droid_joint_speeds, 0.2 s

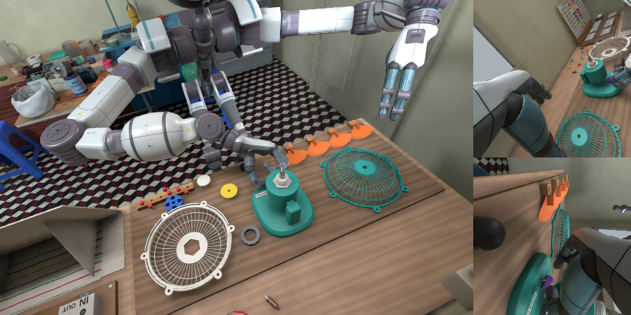R joints 116 47 -87 123 36 -40 -14, 753 4 865, 82 4 -57, -4 100 0, 22, tips 24 29 133, 25 87 135, 9 54 92. L joints 120 65 -59 99 100 -69 -11, 776 318 1061, 12 -12 -98, -69 70 -17, 119, tips 22 14 152, 30 -130 154, 6 -130 154. Torso joints 271. Base. Camera 1143 -180 1454, -67 14 -73, 35 93 -13

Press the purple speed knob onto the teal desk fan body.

[-0.01, -0.01, -0.01, -0.04, 0.00, 0.03, -0.02, 0.82, 0.000, 0.000, 0.000, 0.000, 0.000, 0.000, 0.000, 0.000, 0.000, 0.00, 0.00, 0.00, 0.00, 0.00, 0.00, 0.00, 0.00, 0.000, 0.000, 0.000, 0.000, 0.000, 0.000, 0.000, 0.000, 0.000, 0.000, 0.000, 0.000, 0.00]
